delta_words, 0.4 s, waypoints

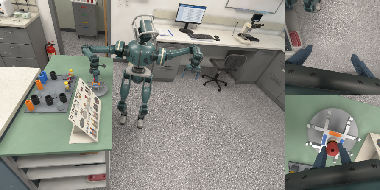R -318 900 1195, 0 100 1, 55 0 -83, 32. L 522 749 1166, 0 100 0, 100 0 -9, 110. Base. Camera 1034, 9 65 75, 99 -13 0

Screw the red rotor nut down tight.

R left 3 cw 51 close 13 L left 1 B500500500
